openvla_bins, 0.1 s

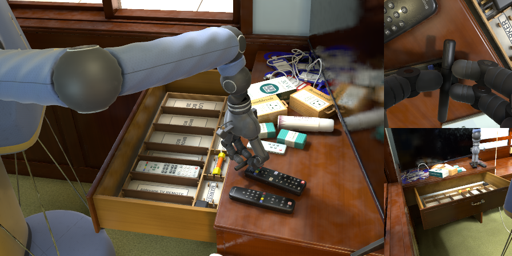R 154 95 1389, 17 82 55, -60 -36 72, 8, tips 0 -18 158, 15 13 159, -15 12 160. Base. Camera 1823, -7 -79 -61

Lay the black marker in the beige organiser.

116 124 134 126 118 119 0 128 128 128 128 128 128 128 128 128 128 128 128
